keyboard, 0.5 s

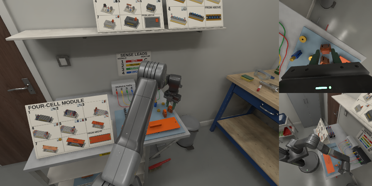R 230 647 726, 0 100 0, 77 0 -64, 39. Base. Camera 711, 0 58 81, 100 0 0

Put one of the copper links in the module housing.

> a1 r9 w1 x39
